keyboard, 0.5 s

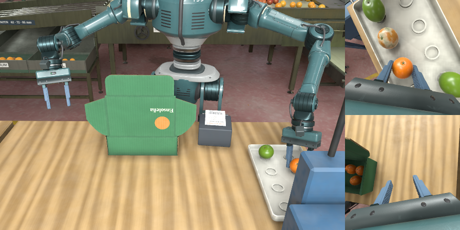R -394 530 1006, 15 90 -42, -94 0 -33, 55. L 416 663 839, -3 94 -33, -77 19 61, 49. Base. Camera 692, 0 49 87, 100 -1 0

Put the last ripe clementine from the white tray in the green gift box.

L> d1 r33 w2 x3
